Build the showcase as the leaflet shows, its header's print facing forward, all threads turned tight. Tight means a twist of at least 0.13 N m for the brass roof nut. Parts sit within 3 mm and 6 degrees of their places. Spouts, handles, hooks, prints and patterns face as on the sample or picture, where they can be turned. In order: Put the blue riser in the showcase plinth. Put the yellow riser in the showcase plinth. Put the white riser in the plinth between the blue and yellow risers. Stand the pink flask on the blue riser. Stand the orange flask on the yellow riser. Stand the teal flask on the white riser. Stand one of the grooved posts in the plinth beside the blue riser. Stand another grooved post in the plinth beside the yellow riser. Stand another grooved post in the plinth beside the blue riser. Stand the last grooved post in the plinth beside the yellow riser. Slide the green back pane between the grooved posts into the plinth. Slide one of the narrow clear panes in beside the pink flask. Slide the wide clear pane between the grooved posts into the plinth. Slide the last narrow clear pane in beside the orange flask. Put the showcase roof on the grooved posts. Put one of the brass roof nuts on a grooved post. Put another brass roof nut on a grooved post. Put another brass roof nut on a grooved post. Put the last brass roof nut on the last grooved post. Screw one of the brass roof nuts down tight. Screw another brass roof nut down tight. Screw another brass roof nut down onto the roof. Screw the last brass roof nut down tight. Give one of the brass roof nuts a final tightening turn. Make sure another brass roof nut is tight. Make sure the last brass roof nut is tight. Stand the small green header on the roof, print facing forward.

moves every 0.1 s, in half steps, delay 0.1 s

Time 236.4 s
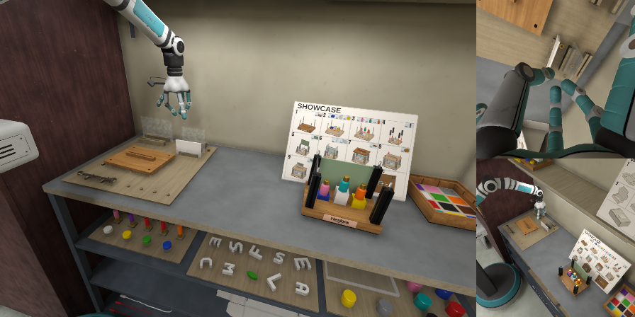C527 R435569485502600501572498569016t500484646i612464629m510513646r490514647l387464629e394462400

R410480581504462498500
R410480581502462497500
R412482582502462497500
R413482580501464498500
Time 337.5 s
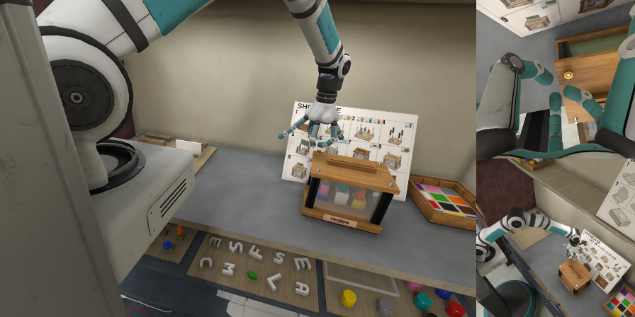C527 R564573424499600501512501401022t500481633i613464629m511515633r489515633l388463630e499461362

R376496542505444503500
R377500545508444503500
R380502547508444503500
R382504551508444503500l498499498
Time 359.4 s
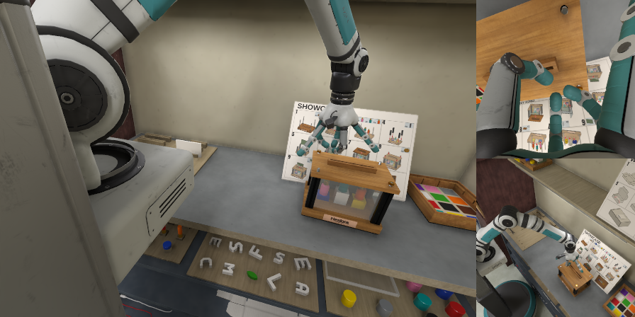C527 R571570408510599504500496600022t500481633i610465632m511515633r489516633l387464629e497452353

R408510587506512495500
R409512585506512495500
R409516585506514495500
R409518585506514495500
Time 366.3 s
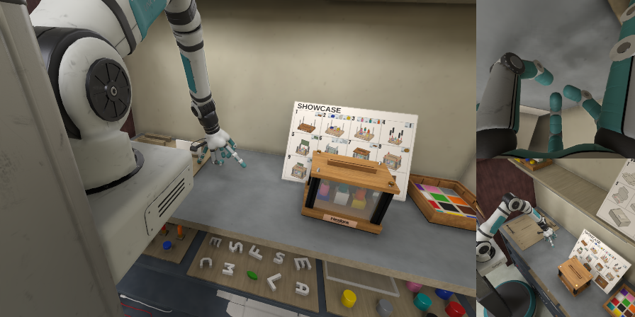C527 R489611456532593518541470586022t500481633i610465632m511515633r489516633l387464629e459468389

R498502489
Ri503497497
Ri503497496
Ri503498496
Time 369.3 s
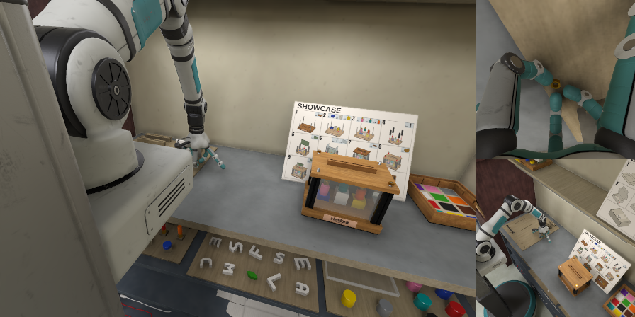C527 R460619459500600499502501600022t500481633i613463629m511515633r489516633l387464629e454477395

R501506498
hold
hold
Rt500503501m498498501r501498501
Rt500504501m497497501r502497501
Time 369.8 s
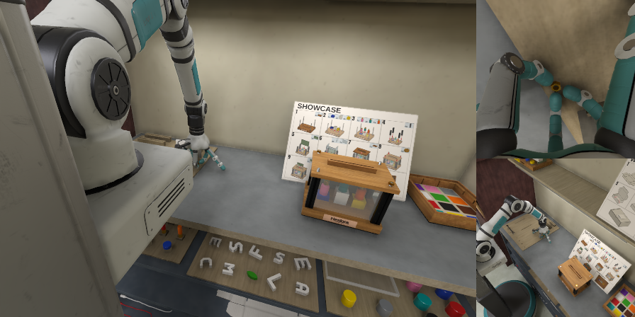C527 R460620459500600500502500600021t500481632i613463629m511515632r489515632l387464629e454478395

Rt500504501
Rt500504500m497497500r503497500
Rt500504500m497496500r503497500
Rt500500501m499499501r503497501
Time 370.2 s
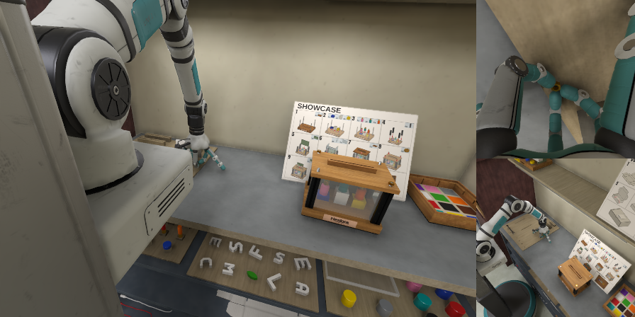C527 R460620459500600500502500600012t500486632i613463629m508511632r491512632l387464629e454478395

Rt500499500r500501500
Rt500506495i498501502m497496496r503496496l502500502
Rt500512491i496502504m494492492r506492492l505501504
Rt500515487i493503506m492489489r508489489l506502505
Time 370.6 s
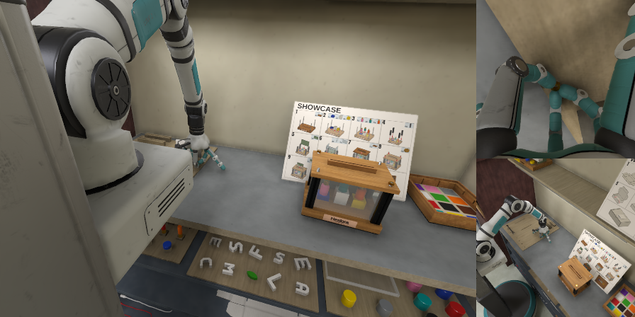C527 R460620459500600500502500600009t500487632i613463629m507510632r492510632l388464630e454478395

Rt500514488i493502506r508490490l506502505
Ri494502505r508489490l506502505
Rt500514489i494502505l506502505
Ri494502505l506502504
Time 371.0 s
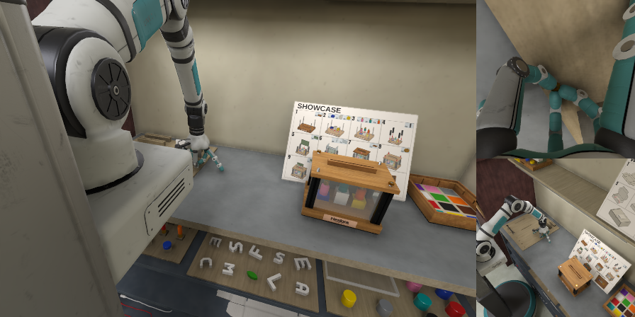C527 R460620459500600500502500600008t500488631i609465633m507510631r493510631l394465635e454478395

Ri494502505l506502504
R502494497i493502505l505502503
R502482497501500498500i492502506l506502504
R511462491501490498500
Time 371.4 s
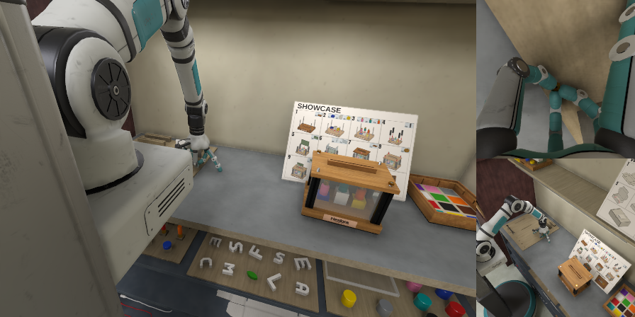C527 R460620459499600499502501600008t500489632i607466635m507510632r493510631l401468640e454478395

R528442481501472498500t500514488i494502504m492488489l504501502
R548432471500452500500
R560430464500438500500
R567432462500430500500i496501502l502501501
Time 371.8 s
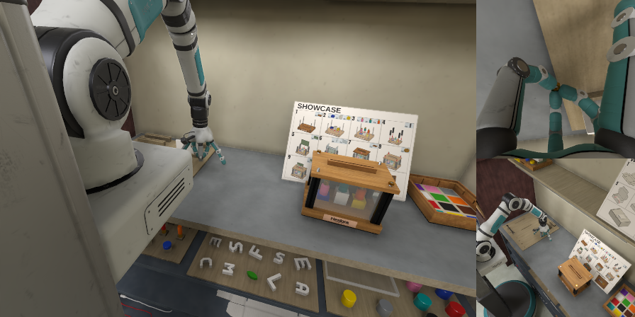C527 R465609456500600500482500598008t500489632i598468641m507510632r493510632l407470644e457469390

R565432461500428500500
R564432459498426499500i496501502l503501501
R562430461498426499500i496501502
R561428463500426500500
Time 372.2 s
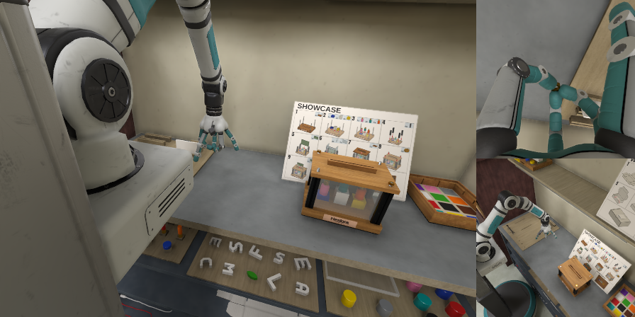C527 R479595448500600500434500575008t500489632i595469643m507510632r493510632l409470644e463457380

R558426463500428500500
R556430464498430499500i497501501l501500500
R552434466498434499500
R541446473500448500500
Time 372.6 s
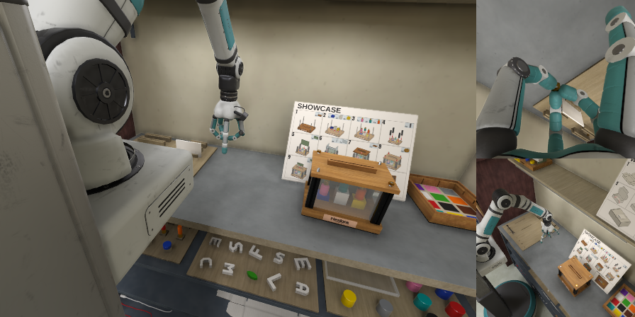C527 R492579440500600500405500530008t500489632i591470644m507510632r493510632l411471645e466447369

R527464483500466500500
R514480490498480499500
R506492495
hold
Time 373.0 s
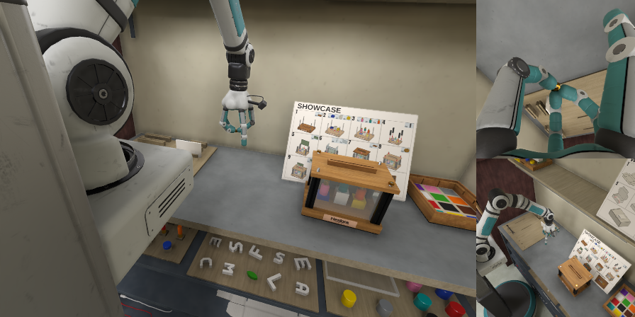C527 R499571436500600500400500502008t500489632i589471645m507510632r493510632l411471645e468444364

hold
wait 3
R498500499
hold
hold
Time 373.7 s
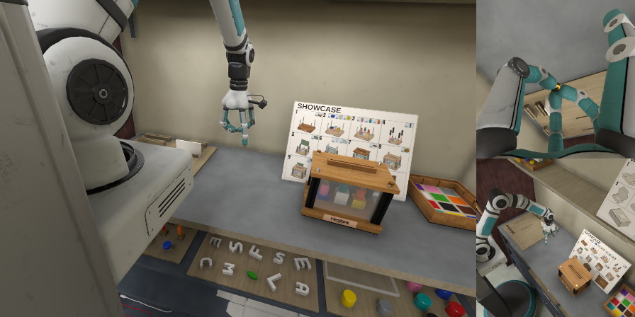C527 R499571436500600500400500501008t500489632i589471645m507510632r493510632l411471645e468444364

R501498498
hold
B500498500
B500491500
B500482500
B500472500
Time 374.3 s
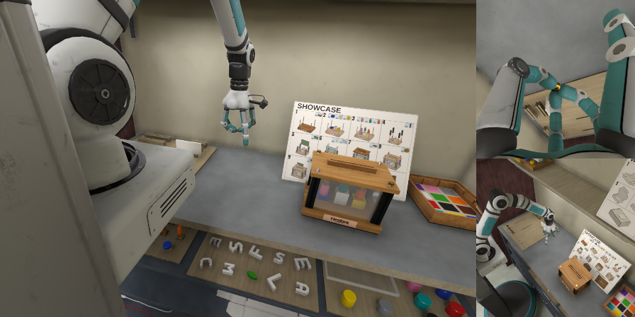C527 R500571436501600500400501501008t500489632i589471645m507510632r493510632l411471645e469444363

B500463500
B500455501
B500448501
B500442500
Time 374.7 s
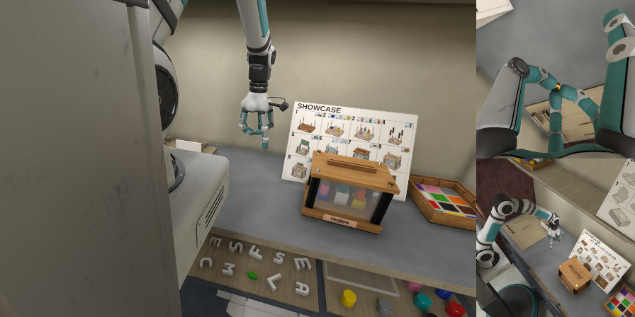C527 R515571432500600500400500501008t500489632i589471645m507510632r493510632l411471645e484444359

B499437500
B499434500
B500432501
B500432501
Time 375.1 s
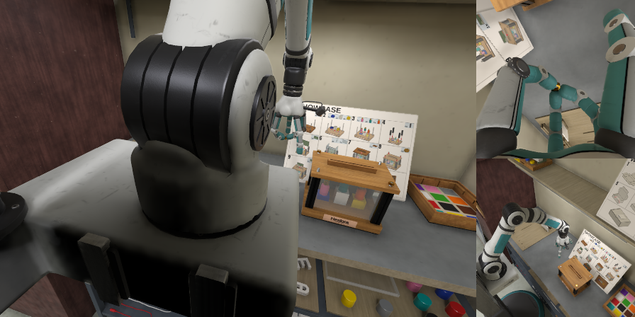C527 R540571425500600500400500501008t500489632i589471645m507510632r493510632l411471645e510444352

B500432500
B500434500
B500437500
B500442501
